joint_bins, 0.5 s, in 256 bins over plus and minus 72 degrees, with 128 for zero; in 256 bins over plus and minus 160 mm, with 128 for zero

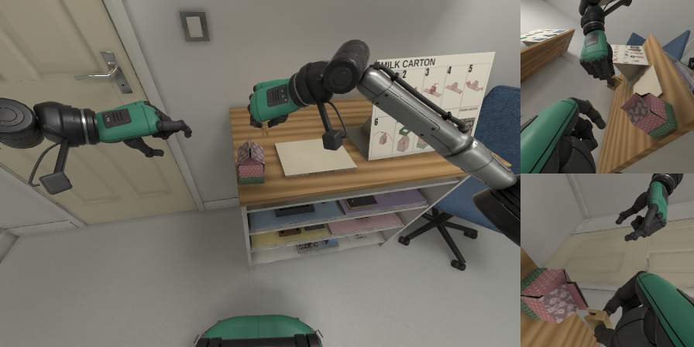R joints 70 40 -54 112 69 -63 -45, 536 -26 188, 62 4 -78, -7 100 0, 2, tips 15 35 124, 16 59 125, 7 45 63, -10 42 56, -22 41 51. L joints 145 83 -144 123 -45 23 111, 481 181 175, 47 -29 -84, -26 86 -44, 41, tips 15 -9 117, 15 -86 118, 7 -44 74, -9 -40 66, -21 -39 60. Torso joints 240. Base. Head -2 41. Camera 139 -3 450, 67 -2 -74, -3 -100 0

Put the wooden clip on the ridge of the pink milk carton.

127 120 123 126 118 129 134 0 128 128 128 128 128 128 128 128 128 128 128 128 128 128 128 128 128 128 128 128 128 128 110 128 128 128 128 128 128 128 128 128 128 128 128 128 128 128 128 128 128 128 128 128
